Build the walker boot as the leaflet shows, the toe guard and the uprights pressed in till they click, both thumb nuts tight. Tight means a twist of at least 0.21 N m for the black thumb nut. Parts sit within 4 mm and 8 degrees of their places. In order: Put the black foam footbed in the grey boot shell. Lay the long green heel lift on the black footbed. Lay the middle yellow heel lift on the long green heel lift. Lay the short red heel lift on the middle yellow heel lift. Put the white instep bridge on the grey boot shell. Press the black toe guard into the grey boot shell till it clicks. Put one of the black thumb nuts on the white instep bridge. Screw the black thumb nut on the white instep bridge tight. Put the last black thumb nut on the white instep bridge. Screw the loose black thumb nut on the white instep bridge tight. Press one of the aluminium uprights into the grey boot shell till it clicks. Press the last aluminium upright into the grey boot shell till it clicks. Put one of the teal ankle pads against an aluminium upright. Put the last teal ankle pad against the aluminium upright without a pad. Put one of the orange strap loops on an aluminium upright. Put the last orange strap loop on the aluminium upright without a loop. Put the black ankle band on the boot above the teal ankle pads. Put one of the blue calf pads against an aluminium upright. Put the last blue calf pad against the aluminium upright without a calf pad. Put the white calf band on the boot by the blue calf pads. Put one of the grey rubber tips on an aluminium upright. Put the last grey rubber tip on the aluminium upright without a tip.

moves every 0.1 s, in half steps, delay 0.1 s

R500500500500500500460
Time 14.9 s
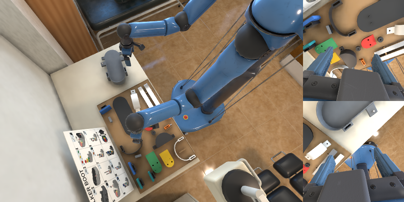C570 R466731403500600500514500599094e542682427 L482731288500600500514500599094e550695322

R501504508500512500460 L508508515
R502510518500528500460 L520520536
R503518530500544500500 L536532558
R506524538500558500500 L548538573
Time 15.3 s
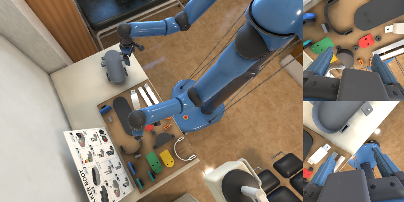C570 R466732406500600500529500596094e542683428 L485734293500600500514500599094e553696325

R509526543500568500500 L557540582
R509526545500572502500 L567540585
R509528545500572500469 L575536583
R511528543500572500500 L581530578
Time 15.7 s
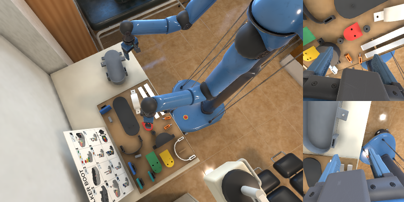C570 R468738415500600500573500568061e545685432 L498743312500600499514501599094e570700334

R511528543500572500500 L586524571
R513528543500570500500 L594520566
R512526541500570500500 L599512562
R514524539502568500500 L602504555
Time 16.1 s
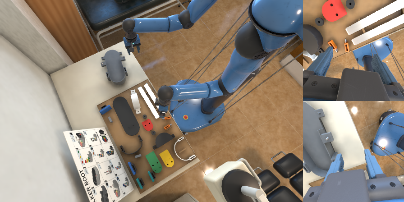C570 R470745425500600500598500520052e549688436 L518748327500600499514501599094e593700339

R511518531502554500500 L608494547
R508514521500536502500 L609488539
R503508512500520502500 L606482531
R502502504500508500500 L601476523
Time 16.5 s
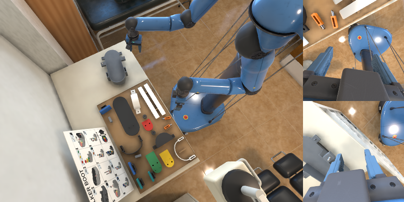C570 R473749431500600500599500484052e552690439 L542746337500600499514501599094e619692337

L582476513
L555482506
L528490503
L508496503
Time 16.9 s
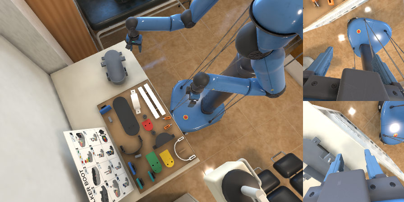C570 R473749431500600500598500482052e552690439 L558741340500600500514500599094e636680329

R498500500 L500498502
hold
hold
B501501504
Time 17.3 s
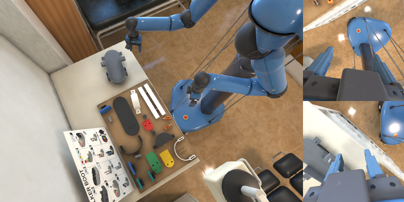C570 R472749431500600500598500482052e552690439 L558741340500600500514500599094e637679329

B502505513
B503509525
B505514537
B507518548
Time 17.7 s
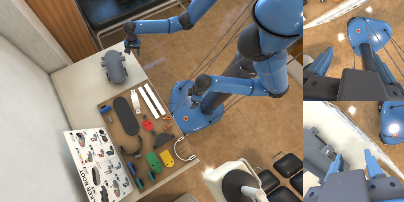C570 R469749422500600500599500488052e549690435 L559741336500600500509500600094e638680328

B508521558
B509523565
B510525570
B510527573
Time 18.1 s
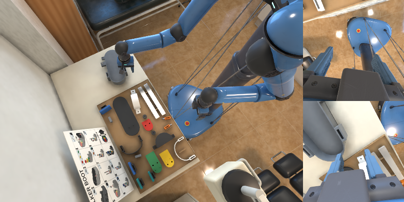C570 R460749386500600500600500506052e537690416 L565741318500600500490500600094e644680326

L502500500 B509527575
B509526573
B509525569
B508523562
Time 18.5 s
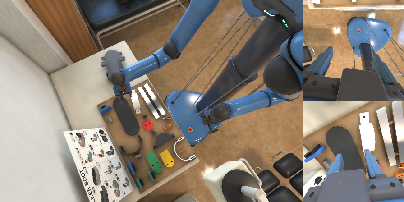C570 R459749341500600500596500529052e527690388 L576741299500600500468500595094e651679325

B507520555
B507516546
B505512534
B503508522
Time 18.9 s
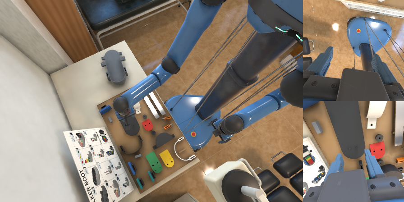C570 R464749310500600500590500543052e524690366 L587741287500600500453500588094e657679325

B501504510
hold
hold
hold
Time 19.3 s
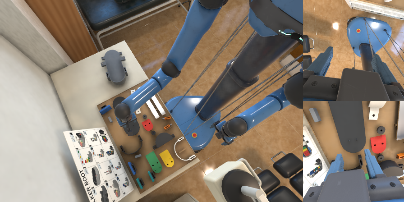C570 R466749305500600500589500546052e524690360 L589741285500600500451500587094e659679325

hold
hold
hold
R500508500e500508500 L500508500e500508500
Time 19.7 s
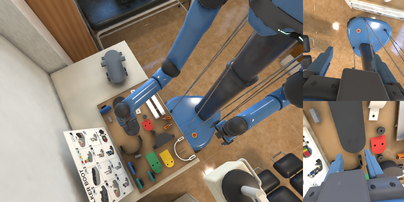C570 R466749306500600500589500546052e524690361 L589741285500600500451500587094e659679325

R500524502e500524500 L500524502e500524500
R500538502e500538500 L500538502e500538500
R500548500e500542500 L500548500e500542500
R500548498e500540500 L500548500e500542500
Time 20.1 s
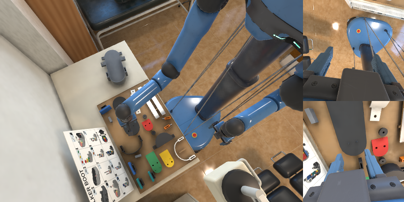C570 R466755306500600500589500546052e524695361 L589748286500600500451500587094e659684325

R500544498e500540500 L500544498e500540500
R500538500e500540500 L500538500e500540500
R500526500e500540500 L500526500e500540500
R500510502e500524500 L500510500e500524500
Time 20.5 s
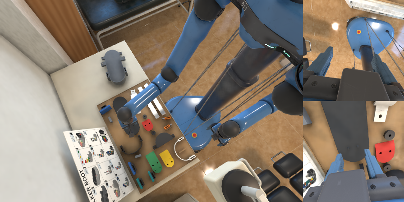C570 R466765306500600500589500546052e524704361 L589757285500600500451500587094e659693325

hold
R500500500
hold
hold
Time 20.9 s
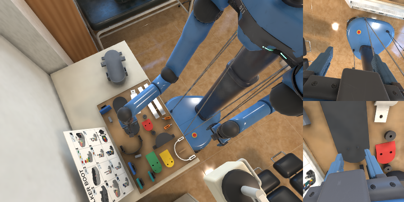C570 R466765306500600500589500546052e524707361 L589758285500600500451500587094e659696325

R500522498
R500546498
R498552498
R498546500
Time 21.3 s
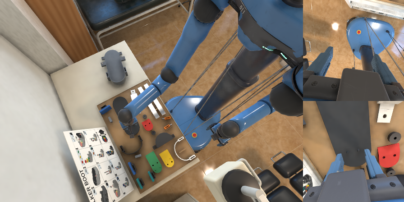C570 R466772305500600500589500546052e523707360 L589758285500600500451500587094e658696325

R500530500
R502516500
hold
hold
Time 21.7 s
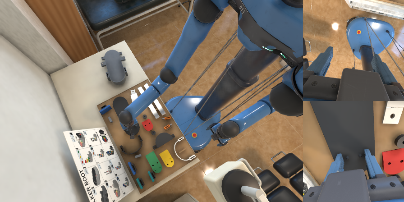C570 R465778305500600500589500546052e523706359 L589758285500600500451500587094e659696325

hold
R500502500500500500460
R500502500500500500460
R500502500500500500460
R500502502500500500460
R500504502500500500464
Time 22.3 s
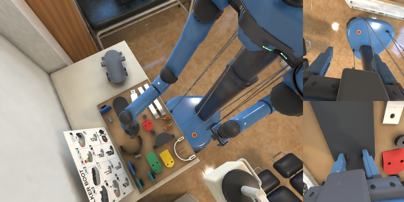C570 R465778305500600500589500546036e523706359 L589758285500600500451500587094e658696325

hold
R500496500
R500484500
R500466500
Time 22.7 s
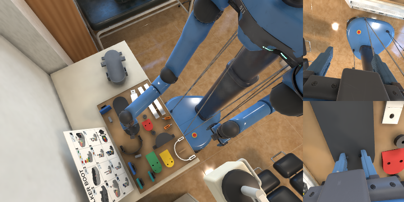C570 R465777305500600500589500546036e523706360 L589758285500600500451500587094e659696325

R500450500
R500450500
R500462500
R500478500
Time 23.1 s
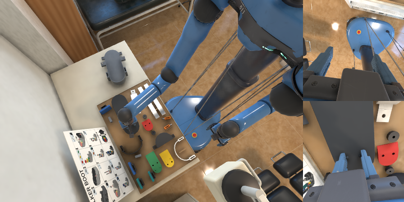C570 R466767305500600500589500546036e524707360 L589758285500600500451500587094e658696325

hold
hold
R500498500
hold
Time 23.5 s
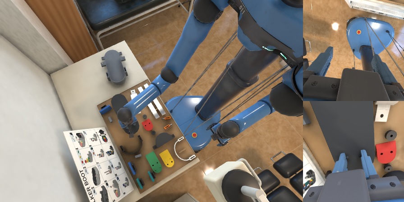C570 R465766305500600500589500546036e524707360 L589758285500600500451500587094e658696325

R496492504
R491482513
R481474526500502500500
R468476544
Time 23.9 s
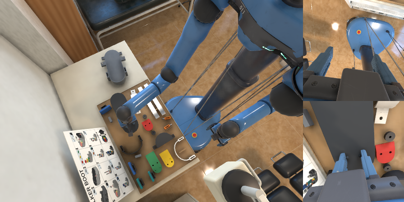C570 R464763307500600500589500546036e523707361 L589758285500600500451500587094e659696325

R458482563502504500500
R452488576502506500500
R451492584
R453492587500504500500
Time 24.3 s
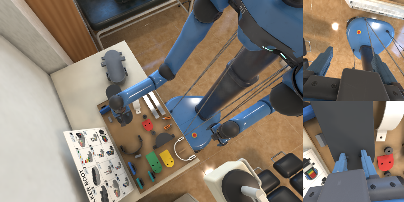C570 R454759322500600500590500543036e521707366 L589758285500600500451500587094e658696325

R457492589500506502500
R461492591502506502500
R466492594502504500500
R470492594502504500500
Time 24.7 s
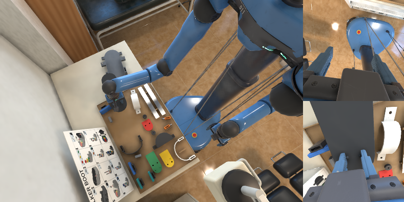C570 R445758342500600500592500539036e518708373 L589758285500600500451500587094e658696325

R476492595502506500500
R480494597
R484494596500504500500
R488492598500506502500
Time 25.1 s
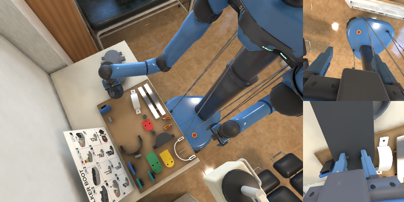C570 R440756363500600500593500537036e517709380 L589758285500600500451500587094e658696325

R494492597502506502500
R498494597502504500500
R501500588502504500500
R504508574502504500500
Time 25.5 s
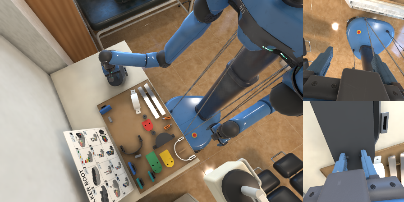C570 R439755385500600500594500533036e517709388 L589758285500600500451500587094e658696325

R503516550
R503520526500502500500
R501514508
hold
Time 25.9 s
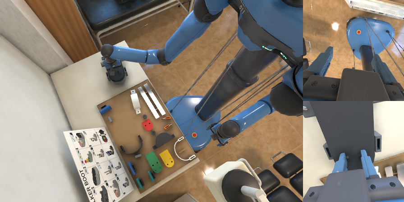C570 R439759394500600500595500531036e518710391 L589758285500600500451500587094e658696325

R500500500
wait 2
R500500500502500500500
R500504502506500501500
R498506504508502503500
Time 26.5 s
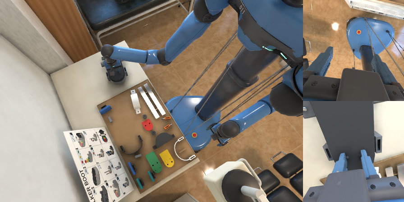C570 R439759394500600500595500531036e519710391 L589758285500600500451500587094e659696325

R500504504510502503500
R500506502508500503500
R500508502
R500510502
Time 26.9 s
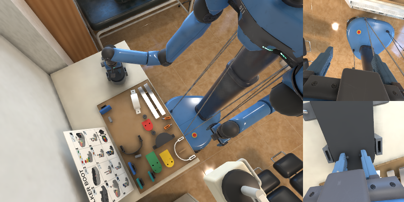C570 R439760395498600506595500530036e520710390 L589758285500600500451500587094e659696325

R500510500
R500508500
R500508500
R500510500
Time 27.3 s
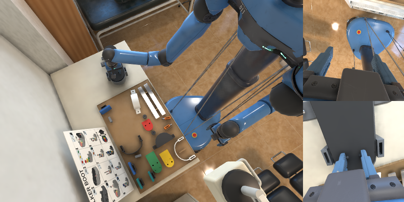C570 R439763395498600507595500530036e520711390 L589758285500600500451500587094e658696325

R500510500
R500508500
R500508500
R500510500
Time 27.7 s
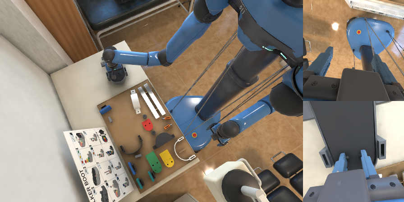C570 R439765395498600507595500530036e520711390 L589758285500600500451500587094e658696325

R500510500
R500510500
R502510500
R502508500
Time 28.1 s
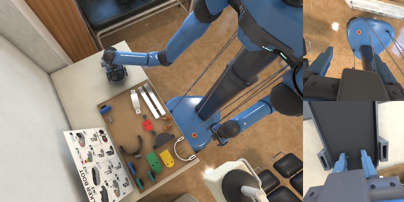C570 R439768395498600507595500530036e520711390 L589758285500600500451500587094e658696325

R500508500
R500510500498500498500
R500510500494500499500
R500508498492500499500
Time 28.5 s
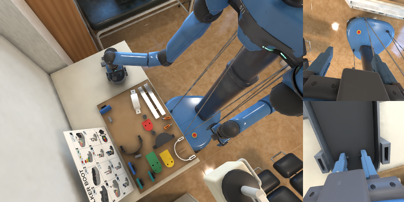C570 R439770395498600506595500530036e520711390 L589758285500600500451500587094e658696325

R502508498492500497500
R502508498
R500504500498500500500
R500504500
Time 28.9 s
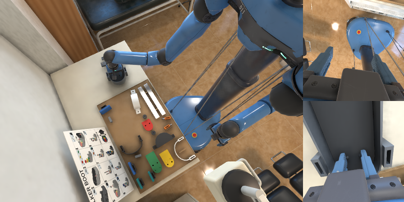C570 R439772395500600501595500530036e519710391 L589758285500600500451500587094e658696325

hold
hold
R500500500500500500500
hold
hold
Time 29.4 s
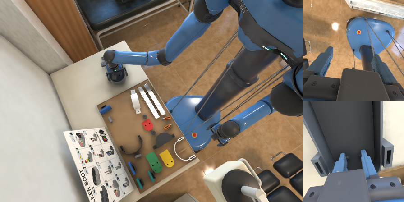C570 R439772395500600501595500530036e519710391 L589758285500600500451500587094e659696325

hold
R500500500500500500514
R500500500500500500512
hold
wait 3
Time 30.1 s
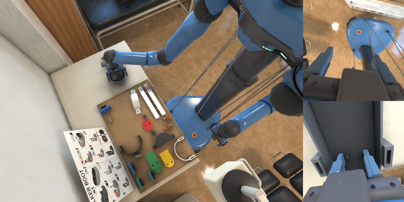C570 R439772395500600501595500530048e519710391 L589758285500600500451500587094e658696325

R500498500
R500494500
R500484498
R499466494
R498456482498498500500
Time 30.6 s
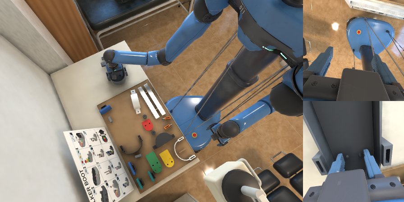C570 R439770395500600501595500530048e519710391 L589758285500600500451500587094e659696325

R496454460496498500500
R495462434494496501520
R494476408492494501500 L500500500
R498490390490494501500
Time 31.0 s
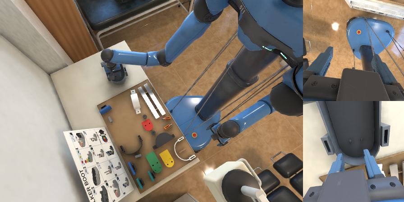C570 R438761386499600498595502532048e518710389 L589758285500600500451500587094e659696325

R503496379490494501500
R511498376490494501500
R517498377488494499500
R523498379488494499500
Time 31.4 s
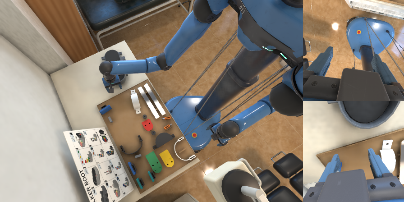C570 R439759360499600491593505536068e518709382 L589758285500600500451500587094e659696325

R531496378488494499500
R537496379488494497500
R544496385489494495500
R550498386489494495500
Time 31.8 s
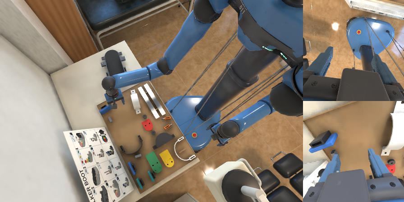C570 R446759333500598483591507540068e519709374 L589758285500600500451500587094e659696325

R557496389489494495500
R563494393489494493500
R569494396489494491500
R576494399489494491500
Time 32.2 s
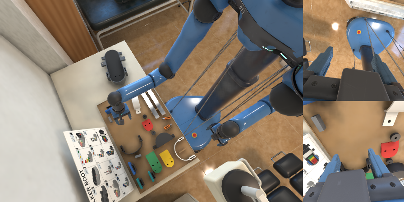C570 R458758308506597476590506544068e521708367 L589758285500600500451500587094e659696325

R580494405491494491500
R583494409493494491500
R581498413493496491500
R577504415493496493500
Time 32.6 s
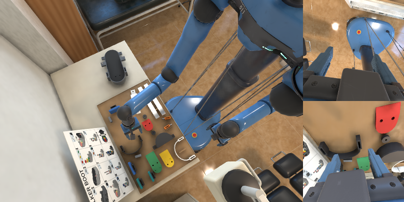C570 R476757287513595470588502548068e525707360 L589758285500600500451500587094e659696325

R570510418495496494500
R560516419498498496500
R552522420
R546526423
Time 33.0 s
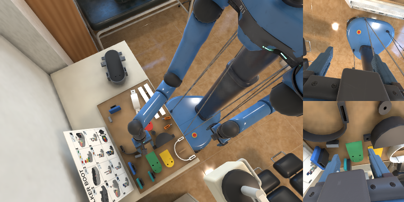C570 R492759268518593468587500550068e528704352 L589758285500600500451500587094e659696325

R542526425
R535522436
R523514455
R513508474
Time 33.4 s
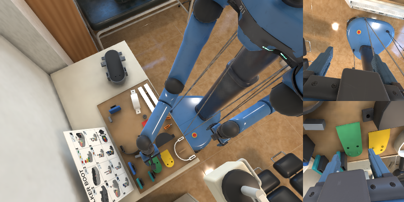C570 R502765251519593468587500550068e528698340 L589758285500600500451500587094e659696325

R505504489
hold
hold
hold
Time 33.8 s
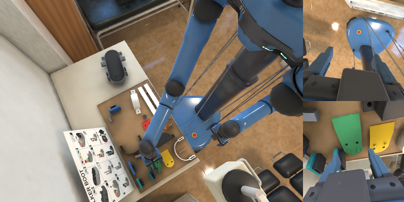C570 R503766248518593468587500550068e528695337 L589758285500600500451500587094e659696325

R498522500
R498544500
R498548498
R498544500
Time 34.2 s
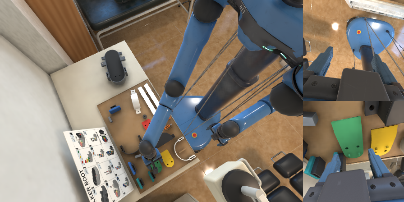C570 R503771248518593468587500550068e527694335 L589758285500600500451500587094e659696325

R498530500
R500514500
R500504500
hold
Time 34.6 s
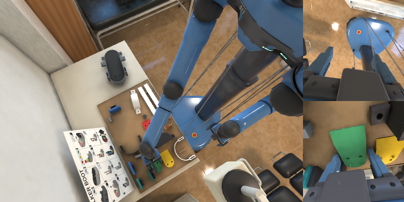C570 R503778248519593468587500550068e525689331 L589758285500600500451500587094e659696325

hold
R500498500500500500460
R500500500500500500460
R500500500500500500460
hold
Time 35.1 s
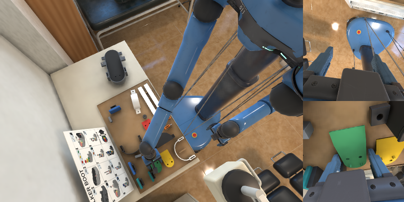C570 R503778248518593468587500550068e525689331 L589758285500600500451500587094e659696325

R500498502500500500460
R500500502500500500490
R500498500500500500490
R500486500500500500490
